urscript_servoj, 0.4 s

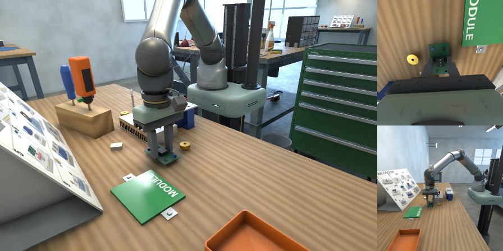R joints -20 49 18 73 -16 60 -49, 587 326 22, 0 0 -100, 100 -1 0, 34. Torso joints 502. Base. Camera 874 744 321, -61 -67 -42, -73 68 -2
servoj([-0.3536, 0.8613, 0.3184, 1.2701, -0.2732, 1.0495, -0.8623])
rq_move(177)
set_torso([0.502])
set_base([0.000, 0.000, 0.0000])

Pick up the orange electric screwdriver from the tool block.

servoj([-0.3497, 0.8285, 0.3264, 1.2465, -0.2638, 1.1051, -0.8708])
rq_move(103)
